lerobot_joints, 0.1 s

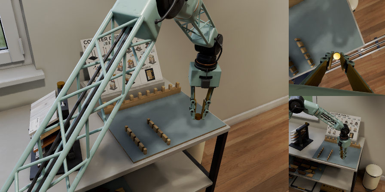R joints 65 45 82 0 52 -32, 409 -817 111, 0 -2 -100, -55 -84 1, 29. Torso joints 43. Base. Camera -311 -94 809, 73 -44 -53, -50 -86 2
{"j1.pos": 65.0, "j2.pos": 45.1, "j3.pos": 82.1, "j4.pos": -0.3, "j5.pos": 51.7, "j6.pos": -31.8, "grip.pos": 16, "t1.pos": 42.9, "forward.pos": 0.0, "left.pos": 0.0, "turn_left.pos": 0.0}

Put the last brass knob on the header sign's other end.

{"j1.pos": 63.1, "j2.pos": 41.5, "j3.pos": 86.6, "j4.pos": -0.3, "j5.pos": 52.4, "j6.pos": -37.7, "grip.pos": 9, "t1.pos": 42.9, "forward.pos": 0.0, "left.pos": 0.0, "turn_left.pos": 0.0}
